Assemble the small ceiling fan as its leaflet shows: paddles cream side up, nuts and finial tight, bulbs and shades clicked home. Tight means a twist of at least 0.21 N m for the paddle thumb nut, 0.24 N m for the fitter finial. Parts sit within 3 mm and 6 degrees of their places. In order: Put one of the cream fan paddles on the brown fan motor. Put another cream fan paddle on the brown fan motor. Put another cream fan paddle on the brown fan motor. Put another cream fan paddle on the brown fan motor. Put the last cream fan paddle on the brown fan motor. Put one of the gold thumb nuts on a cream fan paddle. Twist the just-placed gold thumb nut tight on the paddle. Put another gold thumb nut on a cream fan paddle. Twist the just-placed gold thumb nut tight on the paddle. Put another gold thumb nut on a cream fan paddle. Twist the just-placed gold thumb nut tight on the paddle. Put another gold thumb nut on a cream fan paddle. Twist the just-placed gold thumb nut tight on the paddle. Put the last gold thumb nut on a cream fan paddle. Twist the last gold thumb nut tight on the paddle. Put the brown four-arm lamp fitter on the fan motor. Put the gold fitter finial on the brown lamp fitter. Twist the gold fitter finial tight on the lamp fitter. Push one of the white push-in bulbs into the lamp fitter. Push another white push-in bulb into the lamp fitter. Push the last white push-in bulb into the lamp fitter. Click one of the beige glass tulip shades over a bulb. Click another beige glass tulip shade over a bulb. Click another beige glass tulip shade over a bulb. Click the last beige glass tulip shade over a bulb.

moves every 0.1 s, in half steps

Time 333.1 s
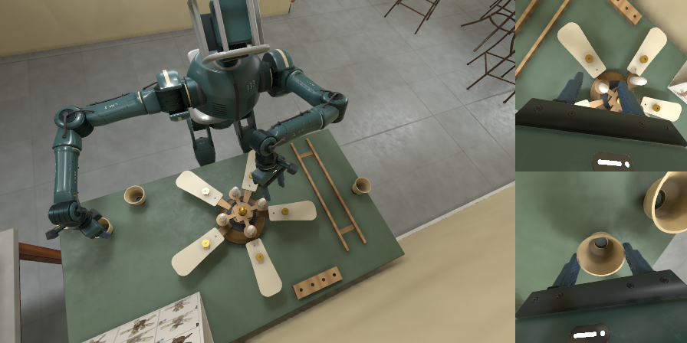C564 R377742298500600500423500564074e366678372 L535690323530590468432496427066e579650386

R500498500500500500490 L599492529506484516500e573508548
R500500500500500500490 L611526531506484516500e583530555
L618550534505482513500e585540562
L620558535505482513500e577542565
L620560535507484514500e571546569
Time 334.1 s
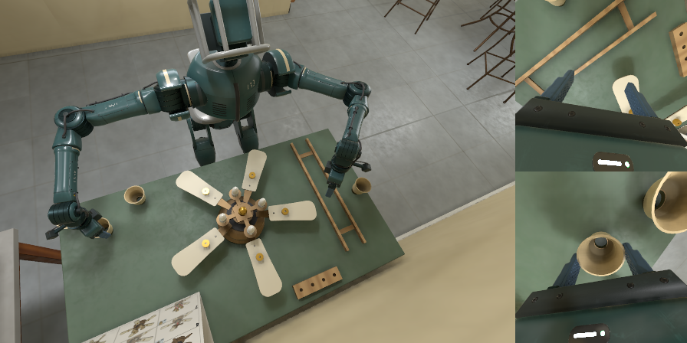C564 R377742298500600500423500564074e366678372 L596712340513598486459492409091e613668419

L620558535508484512500e519526543
L619558537509482510500e514524534
L621558538509482510500e509520525
L617554536509484510500
L610546533508484508500
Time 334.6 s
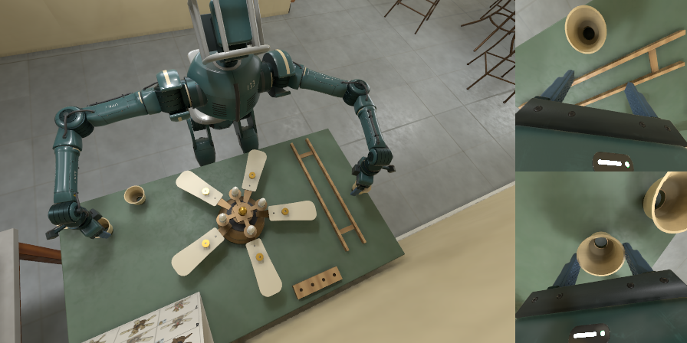C564 R377742298500600500423500564074e366679372 L628727349504600495474496403091e616674427

L594536529508486508500
L566524519505490504500
L541514511504494502500
L520504504
L506500500
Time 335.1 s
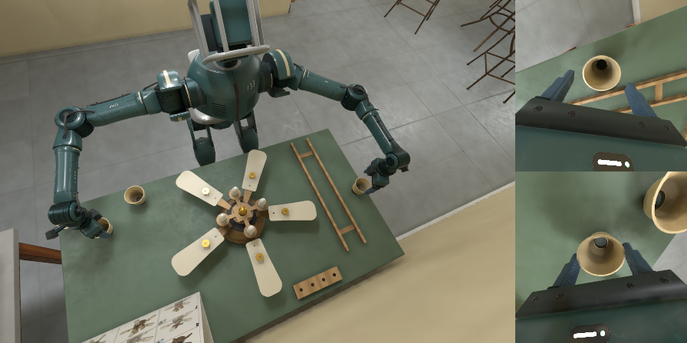C564 R377742298500600500423500564074e366679372 L644733354500600500482500402091e615677424

hold
hold
R500496500
R500490500
R500482500
